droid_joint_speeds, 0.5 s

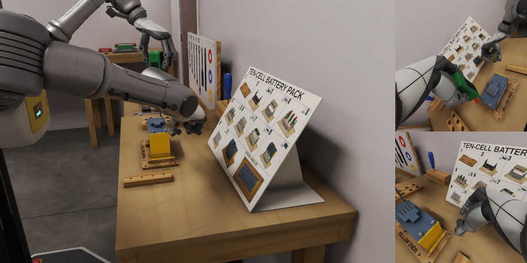R joints 91 87 -103 114 -66 21 -156, 544 -200 116, -13 49 -86, 97 26 0, 5, tips 17 35 122, 18 66 124, 7 46 80, -11 43 71. L joints 123 56 -90 111 -84 59 -124, 499 -12 282, 1 0 -100, -87 49 -1, 36, tips 14 -24 134, 26 -76 135, 7 -76 135, -11 -71 131. Torso joints 639. Base. Camera 419 -1038 448, 18 91 -36, 98 -21 -2

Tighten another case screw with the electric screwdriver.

[0.00, 0.00, 0.00, 0.00, 0.00, 0.00, 0.00, 0.95, 0.000, 0.000, 0.000, 0.000, 0.000, 0.000, 0.000, 0.000, 0.000, 0.000, 0.000, 0.000, 0.00, 0.00, 0.00, 0.00, 0.00, 0.00, 0.00, 0.80, 0.000, 0.000, 0.000, 0.000, 0.000, 0.000, 0.000, 0.000, 0.000, 0.000, 0.000, 0.000, 0.000, 0.000, 0.000, 0.000]
